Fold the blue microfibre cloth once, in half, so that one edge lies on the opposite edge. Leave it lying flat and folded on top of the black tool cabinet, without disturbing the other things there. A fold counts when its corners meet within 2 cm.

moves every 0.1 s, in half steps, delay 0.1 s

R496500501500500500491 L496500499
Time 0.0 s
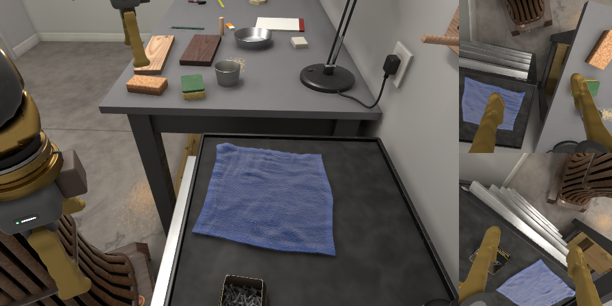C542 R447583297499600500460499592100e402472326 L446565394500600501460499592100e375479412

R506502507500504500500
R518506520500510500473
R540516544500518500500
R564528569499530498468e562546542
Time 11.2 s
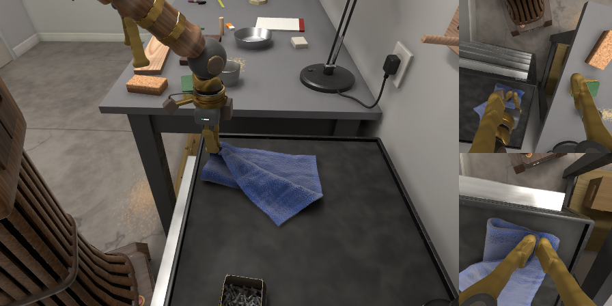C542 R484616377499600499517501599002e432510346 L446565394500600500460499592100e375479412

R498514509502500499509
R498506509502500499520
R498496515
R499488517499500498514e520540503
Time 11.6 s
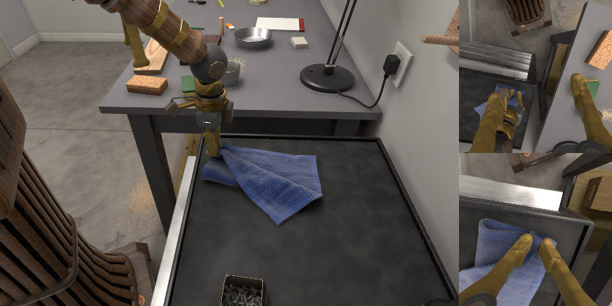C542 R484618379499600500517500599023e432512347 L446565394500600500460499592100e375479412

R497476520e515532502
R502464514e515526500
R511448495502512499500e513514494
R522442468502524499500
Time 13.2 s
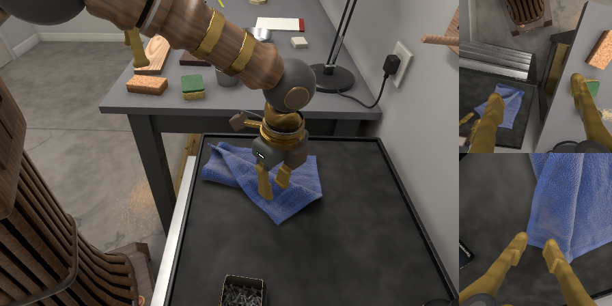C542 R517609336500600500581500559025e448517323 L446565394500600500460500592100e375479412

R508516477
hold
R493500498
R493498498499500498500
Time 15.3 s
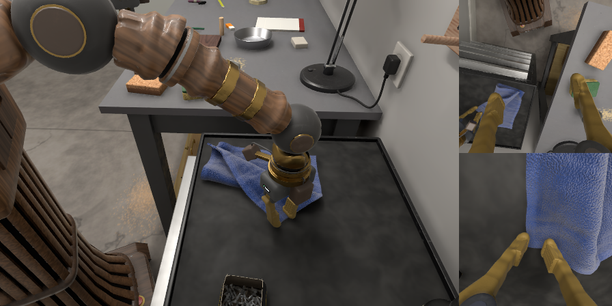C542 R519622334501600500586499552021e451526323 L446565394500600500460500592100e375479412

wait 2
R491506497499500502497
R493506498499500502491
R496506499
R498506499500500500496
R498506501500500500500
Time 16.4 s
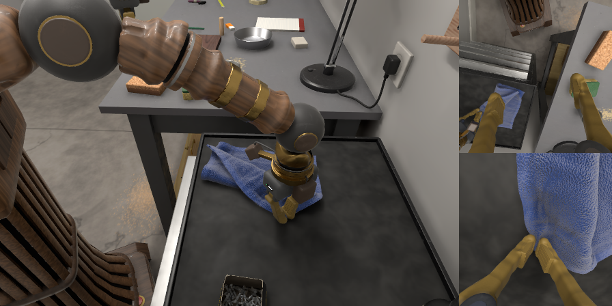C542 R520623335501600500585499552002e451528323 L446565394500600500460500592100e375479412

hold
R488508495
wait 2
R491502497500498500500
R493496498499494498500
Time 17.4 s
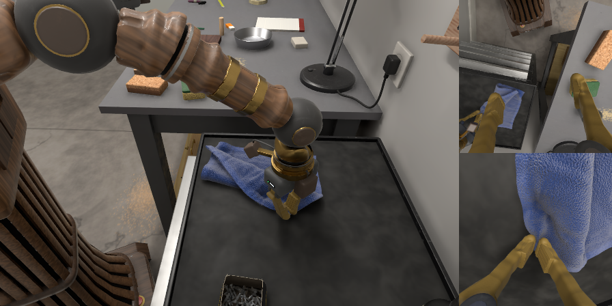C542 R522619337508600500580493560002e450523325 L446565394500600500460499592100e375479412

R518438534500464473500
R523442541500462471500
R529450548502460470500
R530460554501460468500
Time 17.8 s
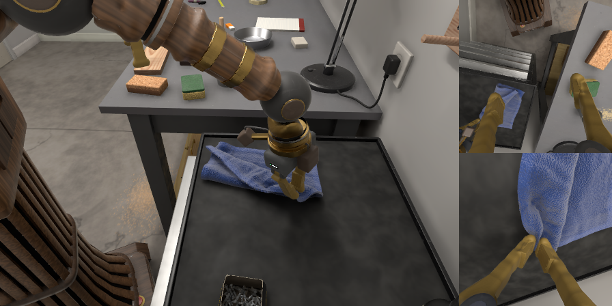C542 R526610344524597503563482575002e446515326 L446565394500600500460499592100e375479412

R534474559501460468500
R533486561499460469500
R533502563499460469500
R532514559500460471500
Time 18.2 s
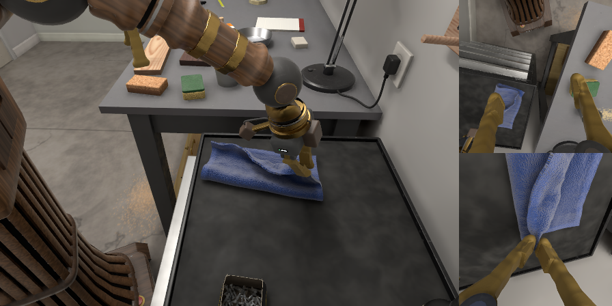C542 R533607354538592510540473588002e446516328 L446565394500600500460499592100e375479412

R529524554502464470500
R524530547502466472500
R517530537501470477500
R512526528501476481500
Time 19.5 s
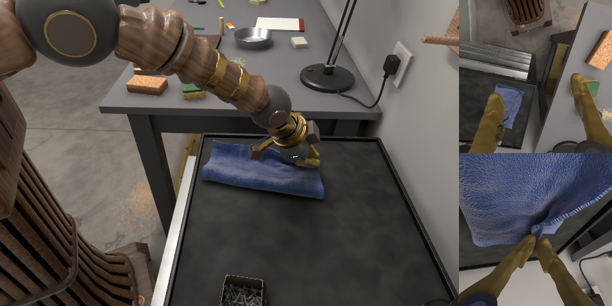C542 R540615366553581524507468594002e449525328 L446565394500600500460500592100e375479412

hold
R495492506
R496488516501498498500
R497488526503498497500
R498494530503498497500
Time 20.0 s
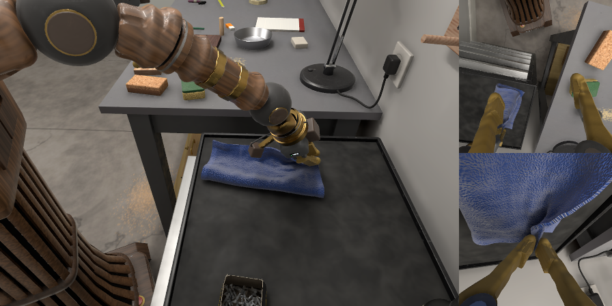C542 R540614367553581524507467594002e449526328 L446565394500600500460499592100e375479412

R498508528503498497500
R496518522503498495500
R494522514503498495500
R493518506503498497510
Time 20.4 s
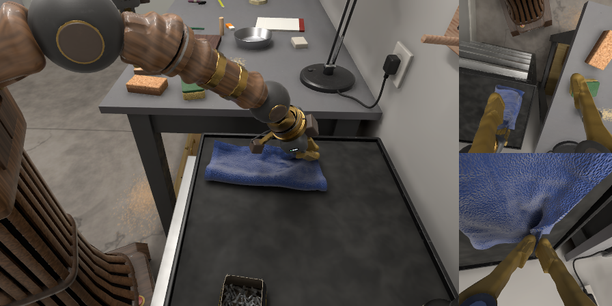C542 R541617373555580526505466594002e449530331 L446565394500600500460499592100e375479412

R491510505
R492504507500500500517
R490500509
R489494514498500501508
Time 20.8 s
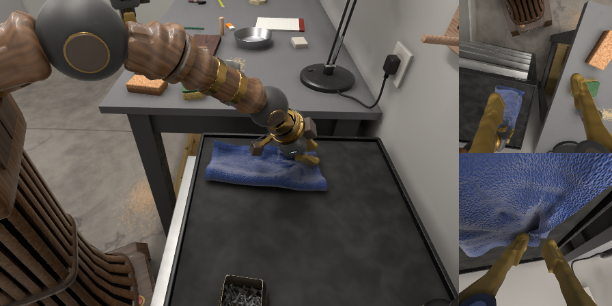C542 R542618375555579527505465594024e449532332 L446565394500600500460499592100e375479412

R487482514
R486470510499500502511
R476452503497500509500
R462440497493500519516
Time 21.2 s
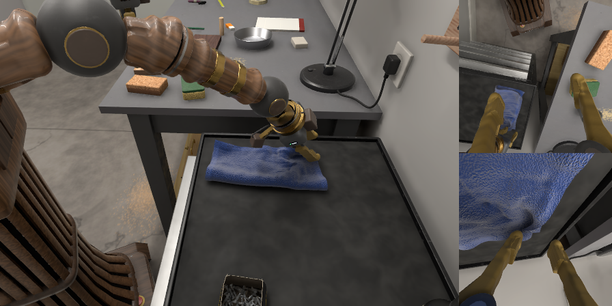C542 R542613378555579526505465594041e448530334 L446565394500600500460499592100e375479412

R438430489487500527500
R416430485484500532521
R394438479482500537500
R381448479482500539521
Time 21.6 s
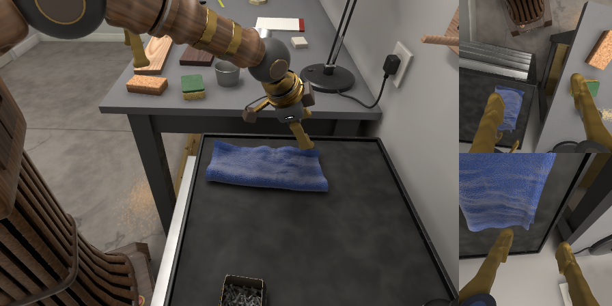C542 R532600377542588521509473596072e443517335 L446565394500600500460499592100e375479412

R376456476482500539500
R375460479482500537517
R377462478482500537500
R378462482482500537500
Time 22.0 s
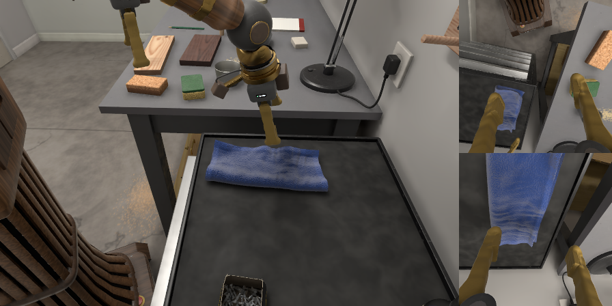C542 R513593374523597511514486598099e435503336 L446565394500600500460499592100e375479412

R384466480484500536500
R390470482484500532500
R413476486487500527500
R436484490491500519500
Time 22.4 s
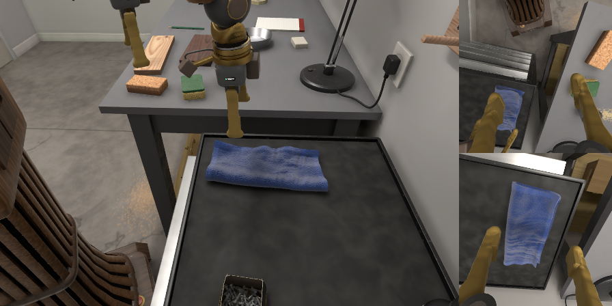C542 R495588371505600502516497599099e429496337 L446565394500600500460499592100e375479412

R465492494
R482498495
hold
hold
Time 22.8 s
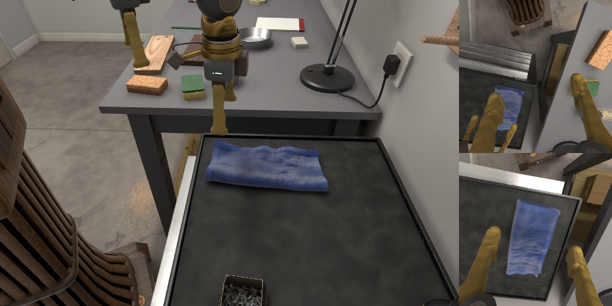C542 R491587370500600500516500599099e428495337 L446565394500600500460499592100e375479412

hold
R496498499
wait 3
R496498499
hold
hold
R506502498501500496494
R517508495503498491475
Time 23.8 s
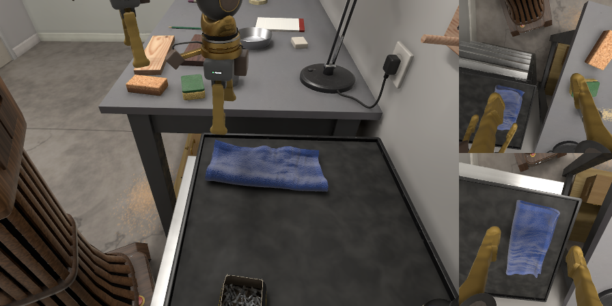C542 R491587371500600500516500599099e428495337 L446565394500600500460500592100e375479412

R541518492507498481500
R563528488511498474466
R584534488515498466500
R594538487517496459465
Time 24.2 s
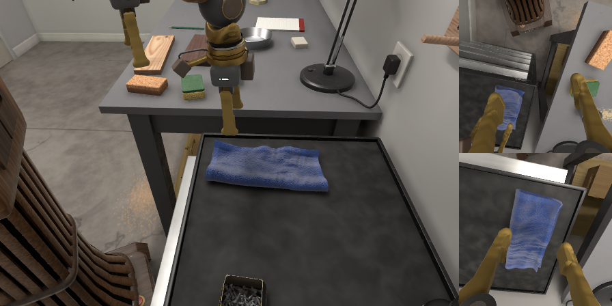C542 R499590370511599504514494599056e431497335 L446565394500600500460500592100e375479412

R599542488519496457500
R599546489518496455466
R598548492519496457500
R597550496519496457481
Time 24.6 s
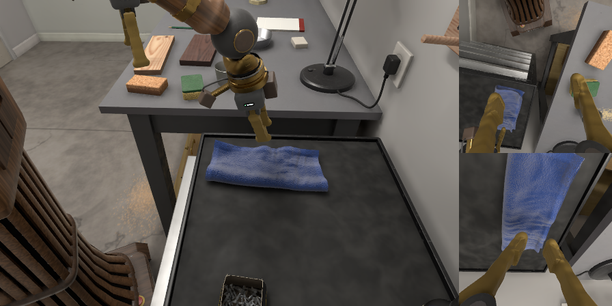C542 R516598368533593514509482598011e437504332 L446565394500600500460500592100e375479412

R594552499519496457500
R590554502519498457500
R577552506515498460500
R561548509513498467500
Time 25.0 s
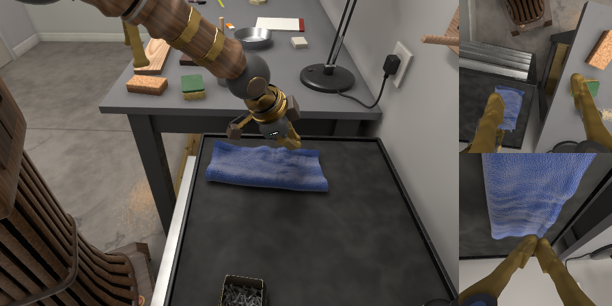C542 R532607369553581524502470595000e445516330 L446565394500600500460500592100e375479412

R541544517510498476500
R524544524
R515540529
R509534529
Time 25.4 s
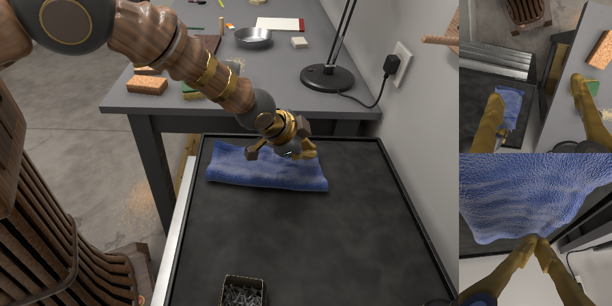C542 R540615372563572529497466594000e448527331 L446565394500600500460500592100e375479412

R504522526
R500514521
R496506514
hold
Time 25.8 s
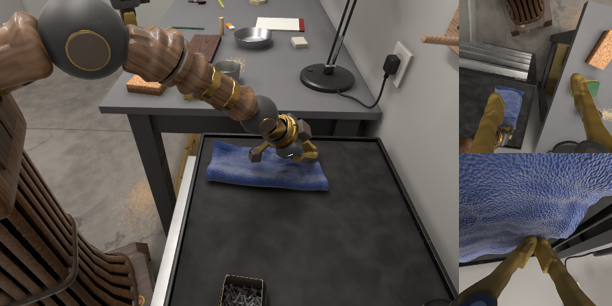C542 R542620377563572529497466594000e448534334 L446565394500600500460499592100e375479412

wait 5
R492500494
hold
hold
R496502493
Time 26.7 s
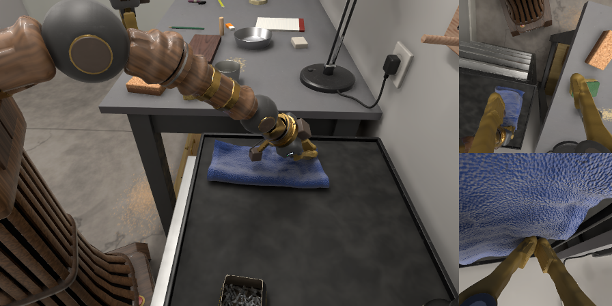C542 R542620378563572529496465594000e448534335 L446565394500600500460499592100e375479412

R498504492
R502508491499500502500
R501508489
R503512489
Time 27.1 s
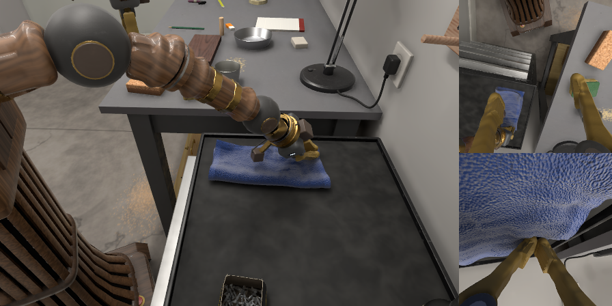C542 R544620377563572529496465594000e449536334 L446565394500600500460500592100e375479412

R500512487
R494512487
hold
hold
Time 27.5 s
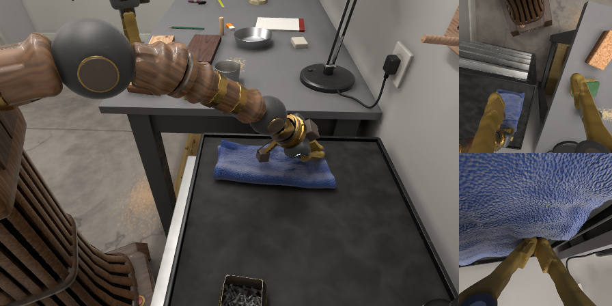C542 R547620377563572529496465594000e449539333 L446565394500600500460500592100e375479412

hold
R482512480
R482510474
R482508466
R481506464
R482504468499500502500
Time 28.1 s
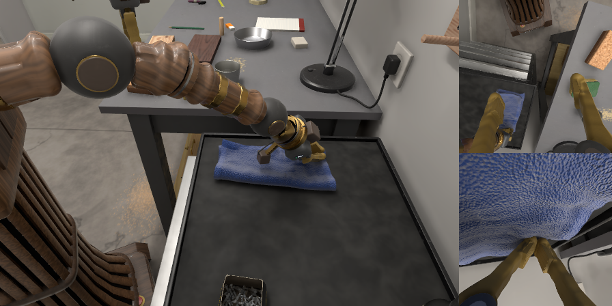C542 R547620375563572529496465594000e450537331 L446565394500600500460500592100e375479412

R483502472
R486490479500500500500
R488476487
R491464497
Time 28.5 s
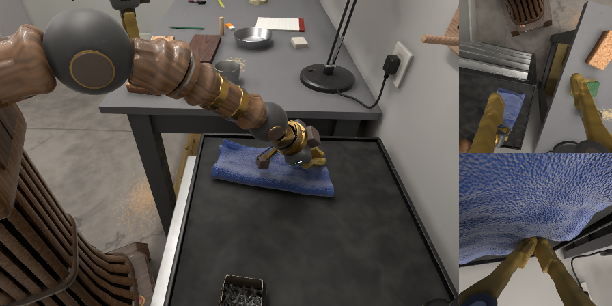C542 R546619371563572529496466594000e450533329 L446565394500600500460500592100e375479412

R496460507
R499474517
R498496521499500502500
R495520518
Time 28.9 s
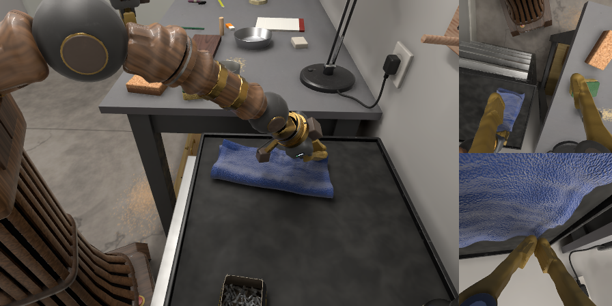C542 R546614373563572529496465594000e449532330 L446565394500600500460500592100e375479412

R493534511
R486538502499500502500
R484536494
R481528491
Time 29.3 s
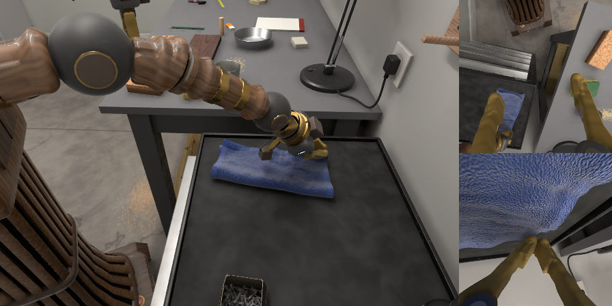C542 R548619376563573529497466594000e449539332 L446565394500600500460499592100e375479412

R480526489
hold
R478518488
R475504486
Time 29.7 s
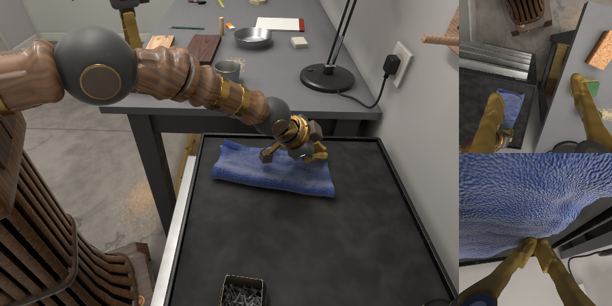C542 R548620376563572529496466594000e450541332 L446565394500600500460500592100e375479412

R471488488
R458466492494502514500
R441446497490502522500
R411438503484502532500
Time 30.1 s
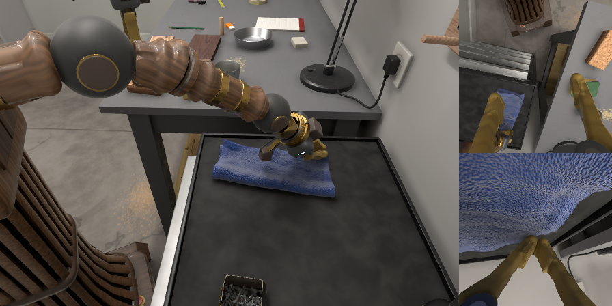C542 R546616376561574528497467594000e448533333 L447565394500600500460499592100e375479412

R382446504480502539500
R362458505478502544500
R354468506476502547500
R352476508474502547500
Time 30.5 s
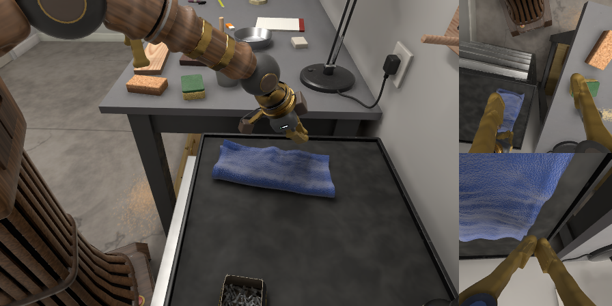C542 R529607378545587519504477597000e440516339 L446565394500600500460499592100e375479412

R353482512476502547500
R358492513478500546500
R364500513480500544500
R391506511484500536500
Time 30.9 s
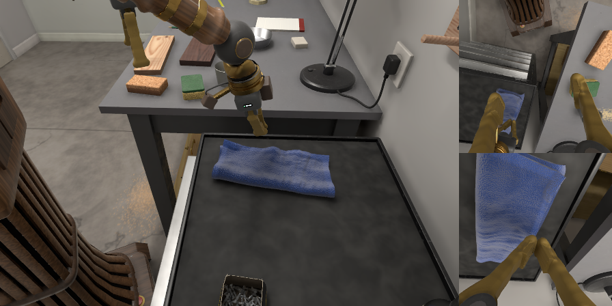C542 R506604380521598506509492599000e433509344 L446565394500600500460499592100e375479412

R419510509487500527500
R454508505
hold
hold
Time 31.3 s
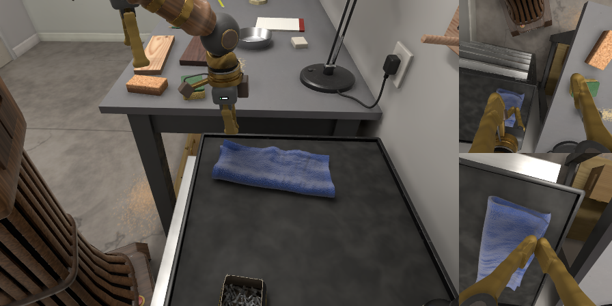C542 R494606382507600499510500600000e431509347 L446565394500600500460499592100e375479412

R493498498
hold
hold
R487518504502500508500
R480540510502500514500
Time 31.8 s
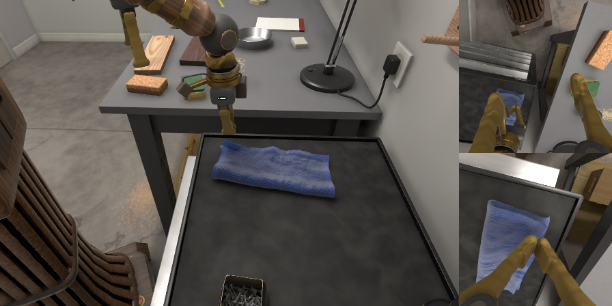C542 R493606382506600499510500600000e431509347 L446565394500600500460499592100e375479412

R477558513
R481558512
R485548506
R490536501
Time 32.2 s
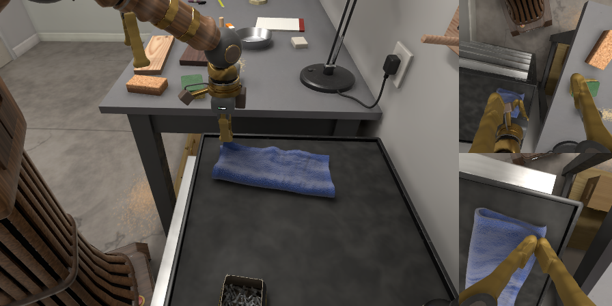C542 R491615384500600500510500600000e434517348 L447565394500600500460499592100e375479412

R495528491
R497524484
R500518477
R498512478
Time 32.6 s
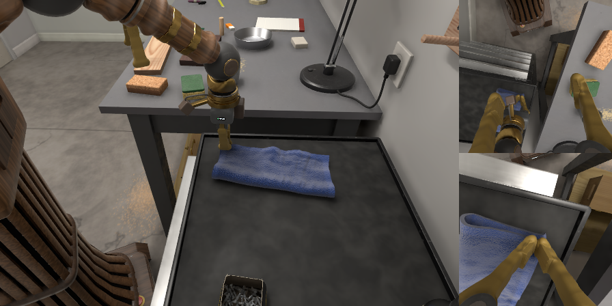C542 R491621383500600500510500600000e436519348 L446565394500600500460500592100e375479412

R497506482
R497504490
hold
hold
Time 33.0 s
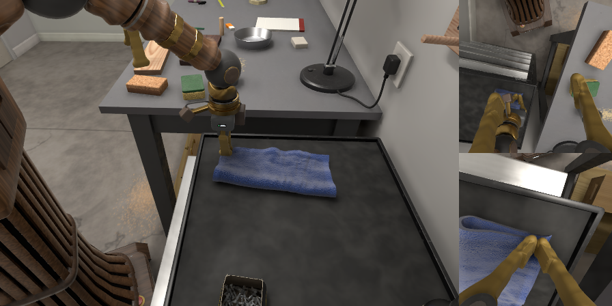C542 R491622381500600500510500600000e436519347 L446565394500600500460500592100e375479412

hold
R495502497
R495504497
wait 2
R494490495
R496474495
R501450496
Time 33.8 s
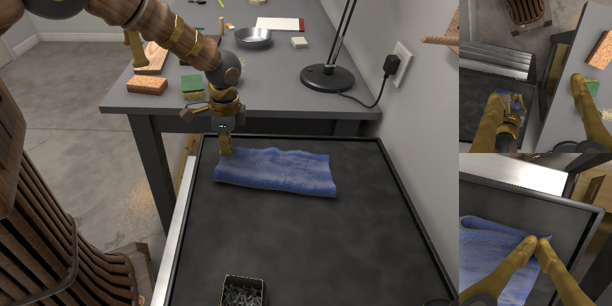C542 R491622381500600500510500600000e436518347 L446565394500600500460500592100e375479412

R509430495
R521422492
R532426488
R535442485
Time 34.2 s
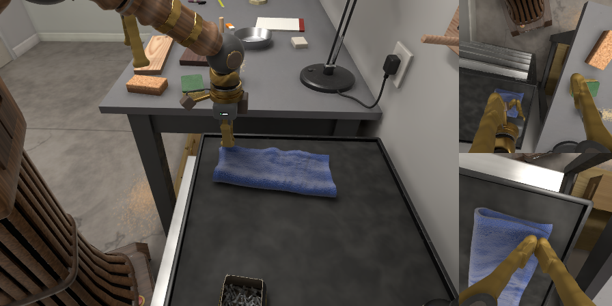C542 R493613380500600500510500600000e435514346 L446565394500600500460500592100e375479412

R531460487
R518478490
hold
hold
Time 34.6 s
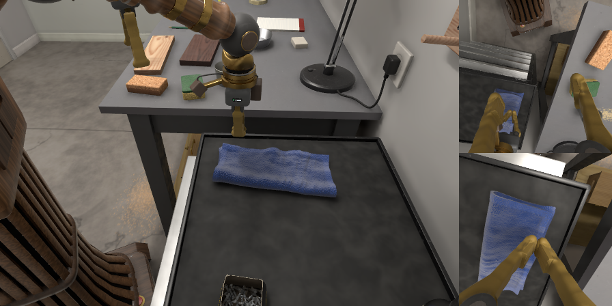C542 R500605379500600500510500600000e437514343 L446565394500600500460499592100e375479412

hold
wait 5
R474514512
R453534524
R436554531501500502500
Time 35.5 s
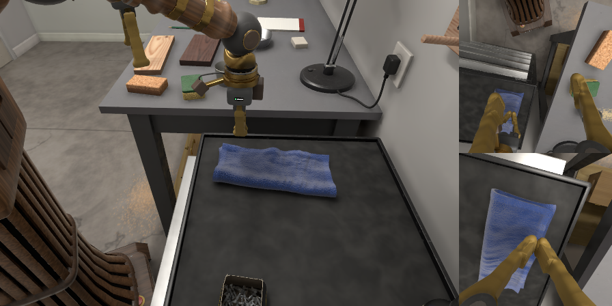C542 R498606380500600500510500600000e436514344 L446565394500600500460499592100e375479412

R436564529
R447562520
R464554511
R480540502
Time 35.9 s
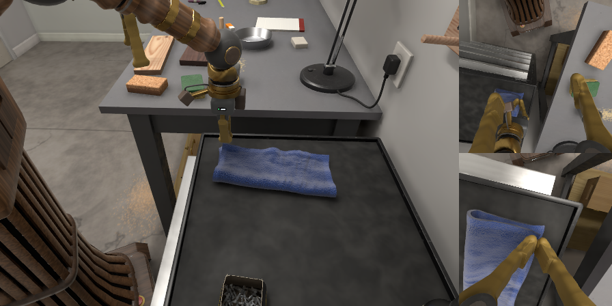C542 R489616384499600500510500600000e434517349 L446565394500600500460499592100e375479412

R491532497
R496524493
R498518492
hold
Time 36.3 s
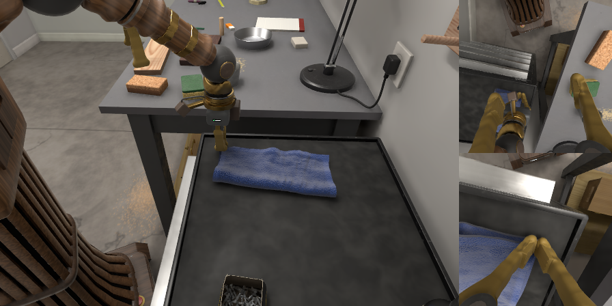C542 R488622384499600500510500600000e435520349 L446565394500600500460499592100e375479412

hold
R494504495
hold
R494504495
hold
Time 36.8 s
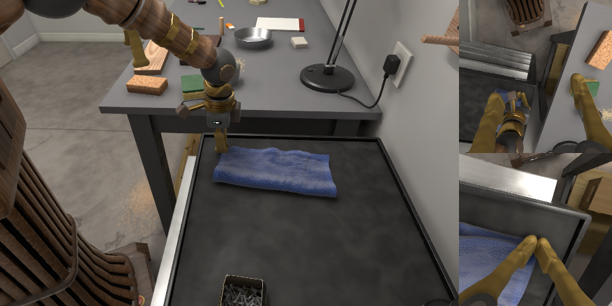C542 R488622384500600500510500600000e435520349 L446565394500600500460500592100e375479412

hold
R494492495
R496478495
R503454495
R512434492
R528424490
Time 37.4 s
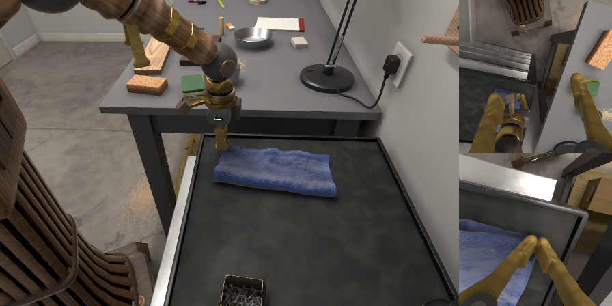C542 R489617384499600500510500600000e434516348 L446565394500600500460499592100e375479412

R542426486
R544442485
R535460485
R517480489
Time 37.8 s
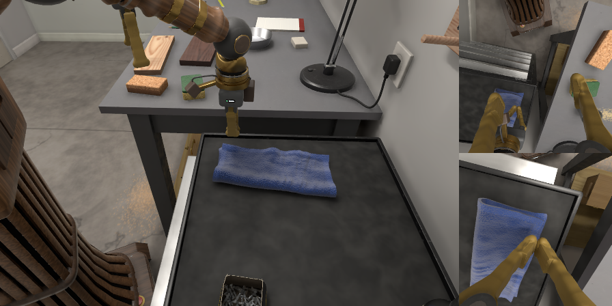C542 R497607382499600500510500600000e436515345 L446565394500600500460499592100e375479412

hold
R499496496
hold
hold
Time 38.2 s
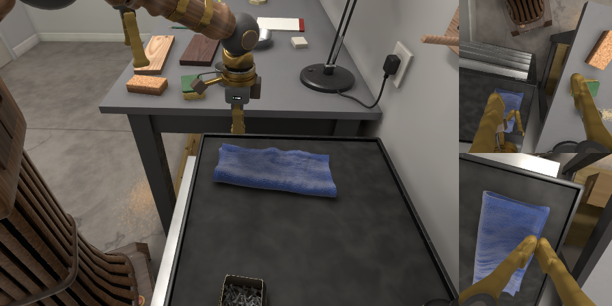C542 R499606382499600500510500600000e437516344 L446565394500600500460500592100e375479412

R493498496
hold
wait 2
R484514496502500499532
R468542491
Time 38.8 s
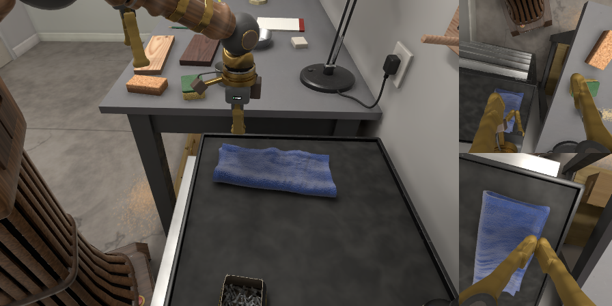C542 R498606382499600500510500600000e437516344 L446565394500600500460500592100e375479412

R455570488501500498500
R450584486
R457576488
R468558491
